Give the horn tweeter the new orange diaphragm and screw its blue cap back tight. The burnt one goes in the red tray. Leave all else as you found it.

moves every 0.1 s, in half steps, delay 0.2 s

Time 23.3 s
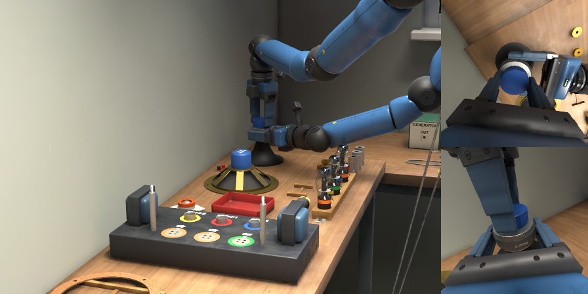C515 R528638798431509572573500569078e639599739 L530631795500600500565500424055e567574724

L502498502500394500500
L502498502500408500500
L502498500500426500510
L502498500500458500508
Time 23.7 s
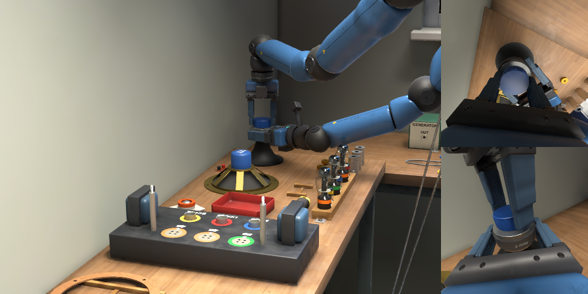C515 R528638798432509572573500569078e638599739 L530631795500600500600500495055e567574724

hold
L502500500500498500500
hold
hold
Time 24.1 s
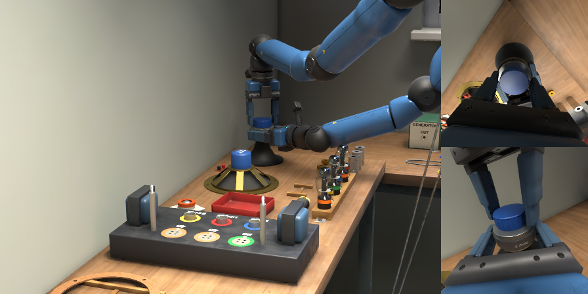C515 R528638798431509572573500569078e638598739 L530631795500600500598500521063e567574724

hold
hold
hold
L500498500500532500500
L500498500500564500500
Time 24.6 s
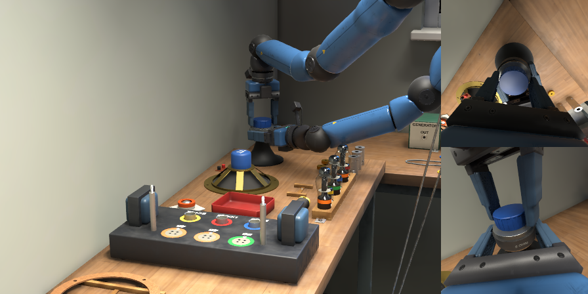C515 R528638798431509572573500569078e638598739 L530631795500600500598500522063e567574724

L500498500500586500500
L502498498500600500500
L502498498502608500500
L500498498500608500500
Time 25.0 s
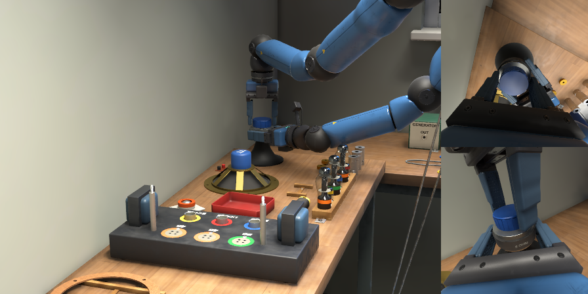C515 R528638798431508572573500569078e638598739 L530631795500600500598500480063e567574724

L500498500500608500500
L502498500500610500500
L502500498500608500500
L502500500500608500500
